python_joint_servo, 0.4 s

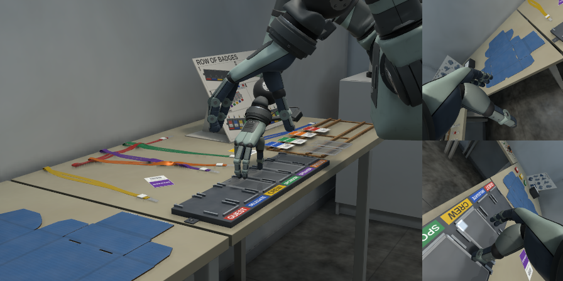R joints 134 -6 3 125 -35 11 -61, 399 -42 49, 1 1 -100, 38 92 1, 69, tips 12 -2 105, 20 80 106, 5 80 105, -9 34 55. L joints 155 2 -86 121 -71 -21 -35, 328 459 270, 0 0 -100, -100 0 0, 81, tips 13 10 103, 18 -89 104, 3 -90 105, -11 -90 102. Torso joints 665. Base. Camera 231 1182 427, 20 -95 -24, -98 -21 -2
right.servo_j([2.335, -0.106, 0.058, 2.178, -0.603, 0.184, -1.067])
right.gripper.move(0.069)
right.move_thumb(0.012, -0.002, 0.105)
right.move_index(0.020, 0.080, 0.106)
right.move_middle(0.005, 0.080, 0.105)
right.move_ring(-0.009, 0.034, 0.055)
left.servo_j([2.698, 0.039, -1.499, 2.104, -1.239, -0.365, -0.616])
left.gripper.move(0.081)
left.move_thumb(0.013, 0.010, 0.103)
left.move_index(0.018, -0.089, 0.104)
left.move_middle(0.003, -0.090, 0.105)
left.move_ring(-0.011, -0.090, 0.102)
torso.move(0.665)
base.move(0.000, 0.000, 0.000)

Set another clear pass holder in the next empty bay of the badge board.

right.servo_j([2.425, 0.115, -0.193, 2.377, -0.687, 0.077, -1.409])
right.move_thumb(0.013, -0.002, 0.105)
left.servo_j([2.698, 0.039, -1.498, 2.103, -1.238, -0.364, -0.615])
